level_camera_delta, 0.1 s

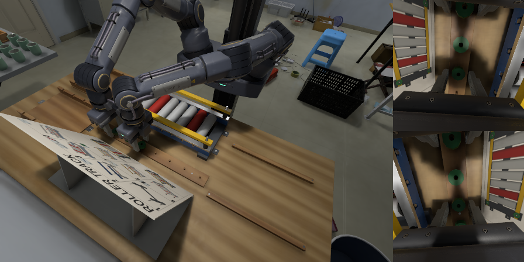R -266 539 430, 0 100 0, -48 0 -88, 42. L -161 538 373, 0 100 0, 48 0 88, 42. Camera 1372, 5 77 63, 100 -7 0

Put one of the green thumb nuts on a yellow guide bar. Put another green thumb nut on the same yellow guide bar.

R500509501500500500500 L500510499
